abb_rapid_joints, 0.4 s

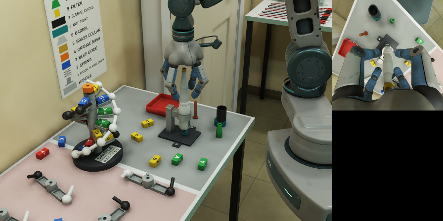R joints 102 -80 7 112 0 61 -65, 335 -288 170, 0 0 -100, 74 68 0, 56, tips 0 -37 158, 38 0 157, 0 38 157, -38 0 157. Torso joints 550. Base. Camera 563 723 727, -14 -84 -52, -98 19 -3
MoveAbsJ [101.6,-79.7,6.5,112.3,0.4,61.3,-64.9], vmax, fine, tool0;
g_MoveTo 56.0;
Set_thumb [0.0,-37.4,157.7];
Set_index [37.6,0.0,157.3];
Set_middle [0.0,37.6,157.3];
Set_ring [-37.8,0.0,157.5];
Set_torso [550.1];
Set_base [0.0,0.0,0.0];

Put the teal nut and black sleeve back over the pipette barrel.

MoveAbsJ [99.9,-77.9,2.7,108.1,0.5,69.4,-65.2], vmax, fine, tool0;
g_MoveTo 56.3;
Set_thumb [0.0,-37.3,157.7];
Set_index [38.2,0.0,156.9];
Set_middle [0.0,37.7,157.3];
Set_ring [-37.7,0.0,157.4];
